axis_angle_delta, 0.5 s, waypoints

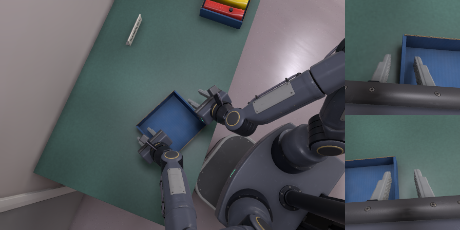R 461 -46 133, 70 -8 -71, -12 -99 0, 40. L 525 169 44, 67 -8 -74, -12 -99 0, 41. Base. Camera 375 175 972, 13 -14 -98, -77 -64 -1

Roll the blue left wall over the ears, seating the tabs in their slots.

right position: -3.4 -2.4 3.3; rotation: -0.13 -0.99 0.05 1.8
left position: -2.8 2.4 8.0; rotation: -0.03 -1.00 0.01 2.5
base: 0.0 0.0 0.0
